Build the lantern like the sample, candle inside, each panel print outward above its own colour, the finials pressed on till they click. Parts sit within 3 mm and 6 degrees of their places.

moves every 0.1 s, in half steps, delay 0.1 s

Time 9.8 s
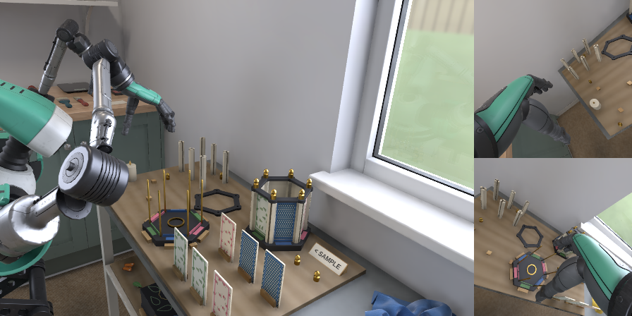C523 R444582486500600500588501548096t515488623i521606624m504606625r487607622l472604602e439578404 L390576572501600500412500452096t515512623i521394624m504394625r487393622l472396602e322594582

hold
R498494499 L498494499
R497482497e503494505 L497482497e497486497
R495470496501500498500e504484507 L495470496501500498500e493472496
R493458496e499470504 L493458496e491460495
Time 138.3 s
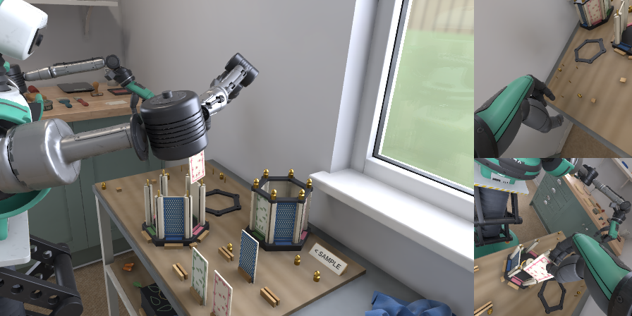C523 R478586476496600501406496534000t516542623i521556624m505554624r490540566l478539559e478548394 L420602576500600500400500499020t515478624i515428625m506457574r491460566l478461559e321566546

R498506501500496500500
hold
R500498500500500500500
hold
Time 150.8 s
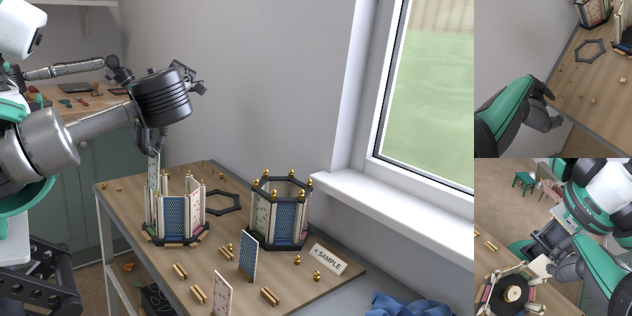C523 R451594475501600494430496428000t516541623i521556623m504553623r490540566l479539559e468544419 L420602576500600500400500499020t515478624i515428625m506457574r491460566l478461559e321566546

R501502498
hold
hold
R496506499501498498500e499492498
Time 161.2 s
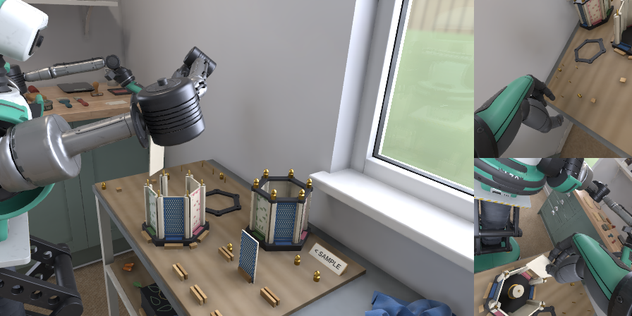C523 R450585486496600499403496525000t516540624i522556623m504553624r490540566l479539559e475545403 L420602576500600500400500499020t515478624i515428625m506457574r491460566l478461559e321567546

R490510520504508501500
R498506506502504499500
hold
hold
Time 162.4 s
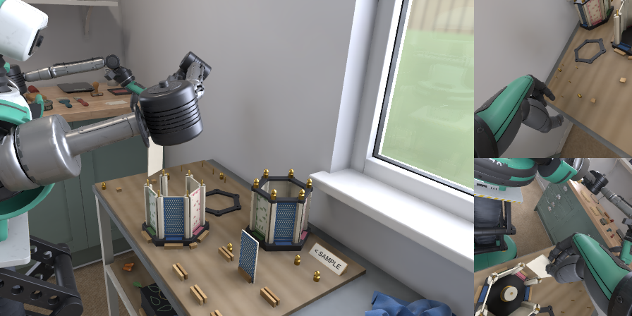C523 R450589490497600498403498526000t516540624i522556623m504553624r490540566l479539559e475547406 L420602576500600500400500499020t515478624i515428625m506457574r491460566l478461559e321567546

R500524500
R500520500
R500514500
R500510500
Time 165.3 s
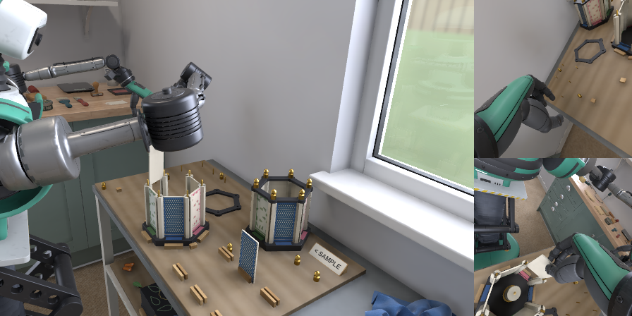C523 R450595490497600497403498525000t516540624i522555623m504552623r490540566l479539559e475550407 L420602576500600500400500499020t515478624i515428625m506457574r491460566l478461559e321566546

hold
hold
R498506501499500498500
R493516502497500495500e497494503
R491534504498500493500e498500508
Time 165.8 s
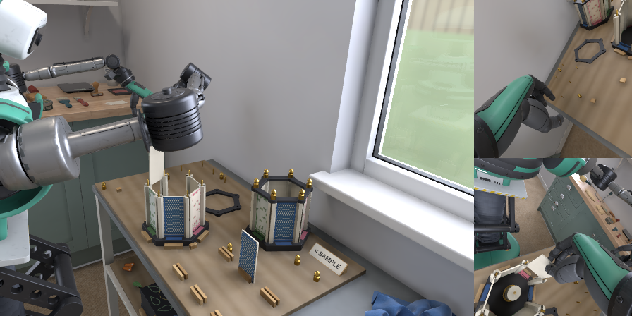C523 R449597490499600496403500525000t516540624i522555623m504552623r490540566l479539559e475550408 L420602576500600500400500499020t515478624i515428625m506457574r491460566l478461559e321566546

R491552504498500493500e499510510
R493568502497500495500e502524509
R498576499e503530503
R501576498e504532501
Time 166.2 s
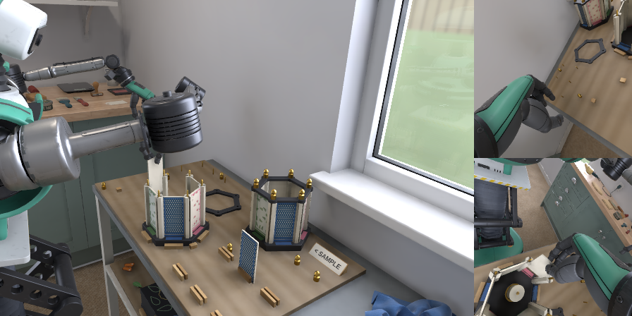C523 R448608490502600494403504525000t516540624i522555623m504552623r490540566l479539559e475552409 L420602576500600500400500499020t515478624i515428625m506457574r491460566l478461559e321566546

R500568500e503532505
R498556499e501524502
R500536500
R500520500
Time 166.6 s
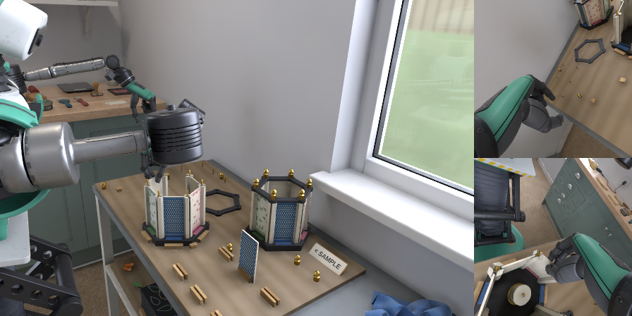C523 R448621490502600494403503525000t516540624i522555623m504552623r490540566l479539559e475559410 L420602576500600500400500499020t515478624i515428625m506457574r491460566l478461559e321566546

R500510500
R500504500
hold
hold
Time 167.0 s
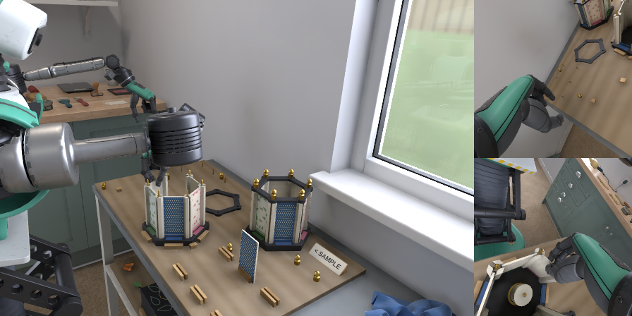C523 R448623490502600494403504525000t516540624i522555623m504552623r490540566l479539559e475560411 L420602576500600500400500499020t515478624i515428625m506457574r491460566l478461559e321566546

hold
Rt500503499i500498499m501500500
Rt500499500i500499500m500499500
Ri500501500m500501500
Rt500499500i500502500m499502500
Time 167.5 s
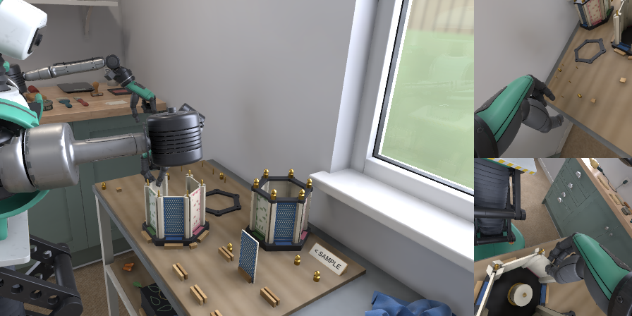C523 R448623490502600494403503525001t516538624i522555623m504552624r490540566l479539559e475560411 L420602576500600500400500499020t515478624i515428625m506457574r491460566l478461559e321566546

Rt500498500i500503500m499503500
Rt500497500i500503500m499503500
Rt499491500i501509501m500509501
Rt499491500i501509502m502510501
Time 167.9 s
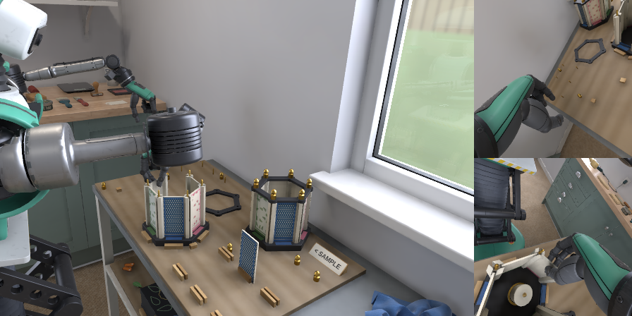C523 R448623490502600494403503525006t516536624i522559623m503556624r490540566l479539559e475560411 L420602576500600500400500499020t515478624i515428625m506457574r491460566l478461559e321566546

Rm502509501
Ri501502501m502505500
Rm502502500
hold
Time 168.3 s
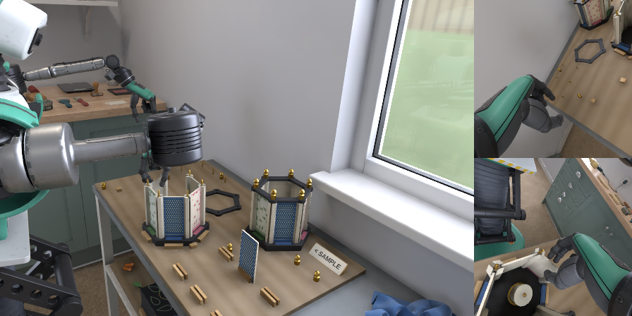C523 R448623490502600494403504525023t515528624i523567625m505566625r490540566l479539559e475560411 L420602576500600500400500499020t515478624i515428625m506457574r491460566l478461559e321566546

R500494500
R501484498
R504468495500498500500
R509454490500496500500
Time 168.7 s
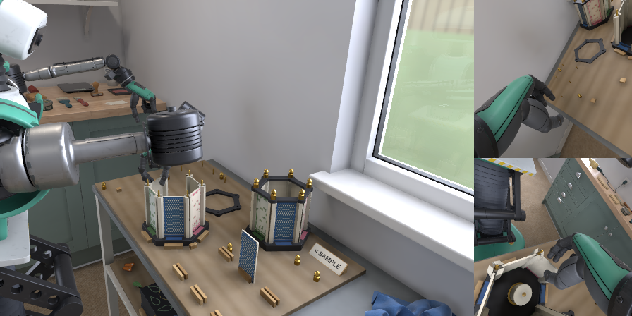C523 R448621490502600494403503524023t515528624i523566625m506566625r490540566l479539559e475559410 L420602576500600500400500499020t515478624i515428625m506457574r491460566l478461559e321566546

R525448478502490501500
R544452463501482502500e507482477
R563466447501474502500e508488471
R577478435501466502500e509498467
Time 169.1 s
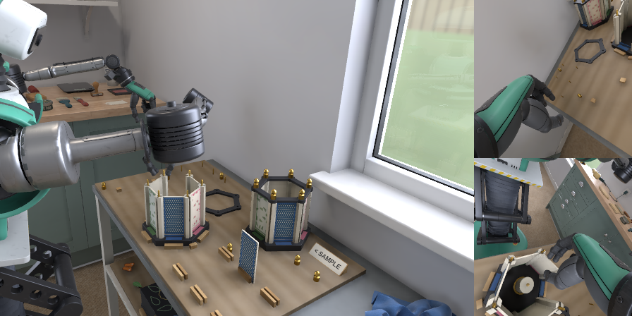C523 R457611483502600496401502512023t515528624i523566625m506566625r490540566l479539559e477555405 L420602576500600500400500499020t515478624i515428625m506457574r491460566l478461559e321566546

R585490429501464504500e509506469
R588496427501464504500e507504475
R588500427501462504500
R586504427501462504500
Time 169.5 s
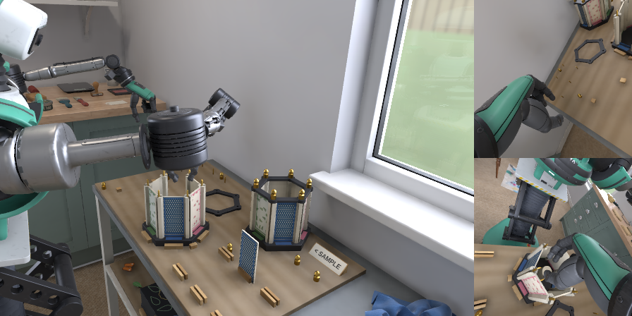C523 R472609470499600498401499489023t515528624i523566625m506566625r490540566l479539559e478556400 L420602576500600500400500499020t515478624i515428625m506457574r491460566l478461559e321566546

R586512427499462504500
R585518429499464502500e503508490
R587520429499464504500e501502498
R587520429497462503500e498490508
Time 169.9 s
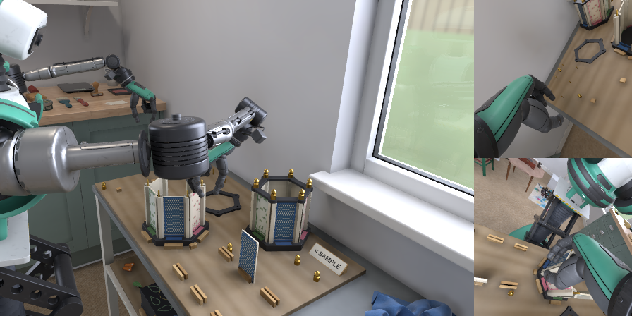C523 R490611455496600499407496464023t515528624i523566625m506566625r490540566l479539559e479559396 L420602576500600500400500499020t515478624i515428625m506457574r491460566l478461559e321566546

R584524431497462503500e494476515
R582524432498464501500e491466523
R572524439499468502500e493478523
R557528454499474502500e494500519
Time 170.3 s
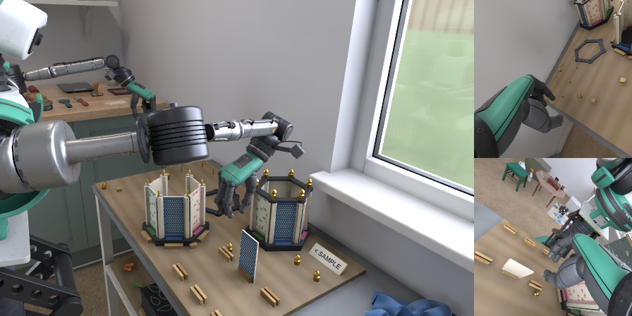C523 R507616441493600497419493441023t515528624i523566625m506566625r490540566l479539559e478555398 L420602576500600500400500499020t515478624i515428625m506457574r491460566l478461559e321566546

R538532469498484499500e498512514
R519526485499492498500
R507516496499496498500
hold
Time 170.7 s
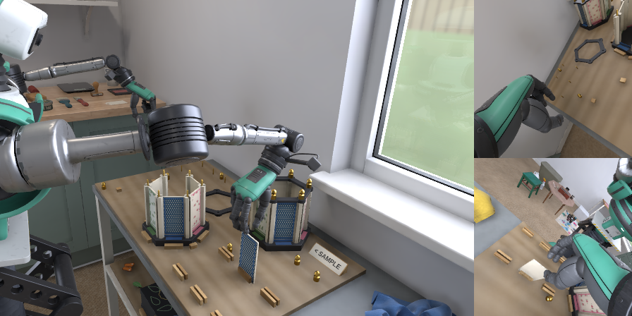C523 R514622435493600496426492433023t515528624i523566625m506566625r490540566l479539559e478556401 L421602576500600500400500499020t515478624i515428625m506457574r491460566l478461559e321566546

hold
R498500499500500500500
hold
R501510498501500498500t500504500i500497500m500496500
